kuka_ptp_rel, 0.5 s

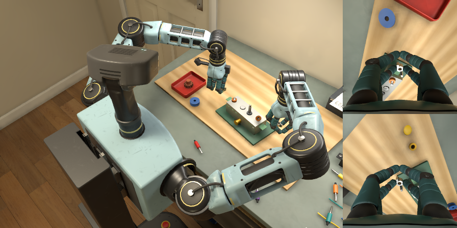R joints 112 30 -115 84 -70 79 82, 534 -151 101, 0 0 -100, -82 57 0, 0, tips 19 -7 130, 19 6 130, -19 13 131, -19 -15 131. L joints 108 34 -109 89 -75 82 77, 515 145 102, 1 0 -100, 90 43 0, 0, tips 19 6 130, 19 -7 130, -19 -14 131, -19 15 131. Torso joints 660. Base. Camera -168 -531 1033, 37 56 -75, 77 -63 -9

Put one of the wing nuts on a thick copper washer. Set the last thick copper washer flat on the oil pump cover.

R: PTP_REL {A1 0.30, A2 -4.01, A3 3.93, A4 0.25, A5 0.28, A6 2.44, A7 -13.27}
L: PTP_REL {A1 -0.67, A2 -7.30, A3 3.50, A4 -6.49, A5 0.78, A6 3.00, A7 -17.08}
